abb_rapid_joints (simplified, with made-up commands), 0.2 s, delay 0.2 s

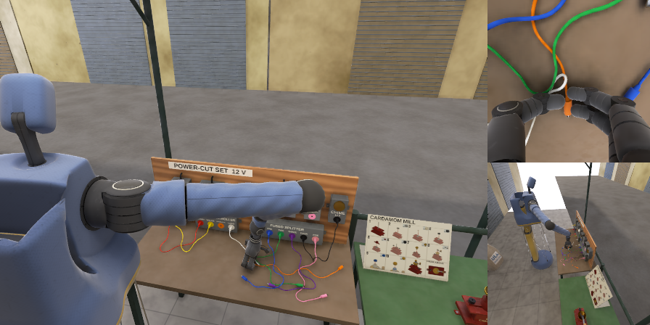R joints 79 72 -122 103 -43 -7 -44, 556 -543 5, 4 13 -99, -94 34 0, 5, tips 0 -17 159, 15 6 160, -15 14 160. Torso joints 915. Base. Camera -585 -667 1197, 88 12 -46, 13 -99 -1
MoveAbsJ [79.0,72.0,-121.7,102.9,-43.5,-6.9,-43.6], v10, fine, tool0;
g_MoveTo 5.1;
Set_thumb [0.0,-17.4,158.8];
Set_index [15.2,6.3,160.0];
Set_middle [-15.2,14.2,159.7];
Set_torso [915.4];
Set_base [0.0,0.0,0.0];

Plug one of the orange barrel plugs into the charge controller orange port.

MoveAbsJ [79.0,72.0,-121.7,102.8,-43.4,-6.8,-43.6], v10, fine, tool0;
g_MoveTo 0.0;
Set_thumb [0.0,-11.8,156.2];
Set_index [15.2,2.7,157.9];
Set_middle [-15.2,9.7,158.4];
